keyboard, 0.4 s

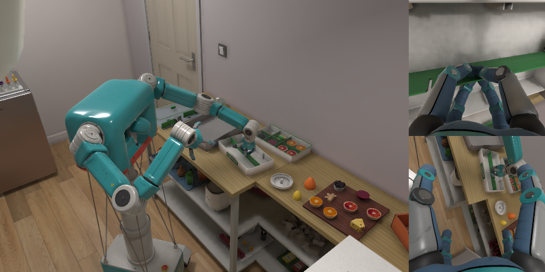R -54 762 1152, 18 64 75, 97 4 -26, 126, tips 0 -73 123, 72 0 123, 0 72 123, -72 0 123. L 204 1132 1578, -7 95 31, -95 -17 28, 0, tips 0 6 122, 7 0 122, 0 -7 122, -7 0 122. Base. Camera 1172, -2 54 84, 100 3 0

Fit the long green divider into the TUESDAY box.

L> f6 x1
